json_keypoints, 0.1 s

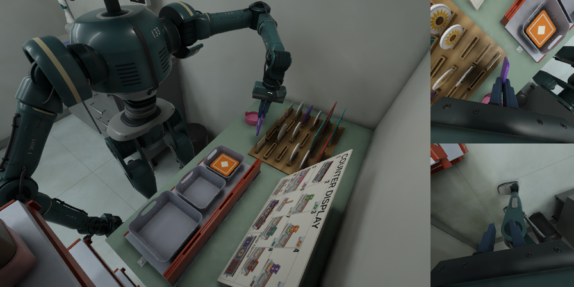R 114 -315 565, -7 41 -91, -100 2 8, 30. L 389 286 1000, -7 -15 -99, -82 -55 14, 5. Base. Camera 715 -307 1509, -50 50 -71, 73 68 -3
{"right": {"points": [121.8, -363.6, 674.7, 138.5, -315.5, 563.2, 89.1, -314.4, 567.3]}, "left": {"points": [397.7, 303.8, 1118.1, 378.6, 279.4, 1001.5, 399.0, 292.9, 997.9]}, "base": [0.0, 0.0, 0.000]}

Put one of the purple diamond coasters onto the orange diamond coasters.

{"right": {"points": [121.8, -363.5, 674.7, 138.5, -315.4, 563.2, 89.0, -314.3, 567.4]}, "left": {"points": [393.9, 283.5, 1117.3, 377.4, 250.7, 1002.6, 391.9, 263.8, 998.5]}}
